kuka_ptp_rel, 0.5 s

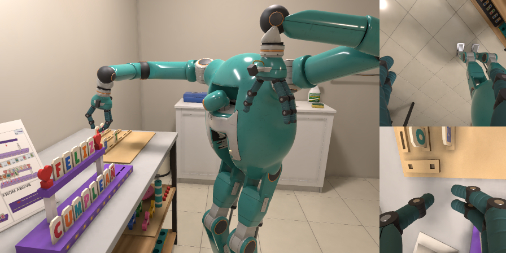R joints 78 66 -63 91 75 -89 -97, 546 -333 164, 19 -18 -97, -73 64 -26, 23, tips 0 -20 145, 12 20 147, -12 19 147. L joints 112 112 -78 131 -60 98 -45, 272 354 325, 0 0 -100, 0 -100 0, 126, tips 0 75 145, 12 -74 147, -12 -74 147. Torso joints 481. Base. Camera 849 827 488, -54 -80 -27, -83 56 0

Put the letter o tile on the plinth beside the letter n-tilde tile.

R: PTP_REL {A1 -8.60, A2 6.98, A3 1.35, A4 -7.26, A5 1.49, A6 9.76, A7 -14.03}
R: GRIP(22.6)
